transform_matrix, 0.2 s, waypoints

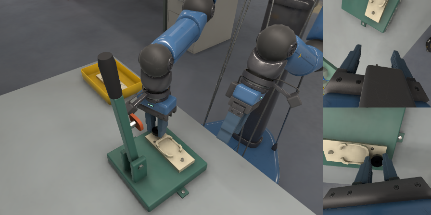R 609 -8 72, 0 0 -100, 18 -98 0, 27. L 538 173 144, 41 -3 -91, -91 -12 -41, 72. Base. Camera 953 349 590, -53 -53 -66, -70 71 1
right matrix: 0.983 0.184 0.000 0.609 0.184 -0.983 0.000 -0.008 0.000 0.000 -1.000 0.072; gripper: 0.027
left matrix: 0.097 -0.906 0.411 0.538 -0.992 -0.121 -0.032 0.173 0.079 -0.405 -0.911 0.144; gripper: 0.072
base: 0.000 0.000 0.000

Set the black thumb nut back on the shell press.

right matrix: 0.986 0.167 0.001 0.610 0.167 -0.986 0.000 -0.008 0.001 0.000 -1.000 0.066; gripper: 0.017
left matrix: 0.097 -0.906 0.411 0.538 -0.992 -0.120 -0.032 0.173 0.079 -0.405 -0.911 0.144; gripper: 0.073
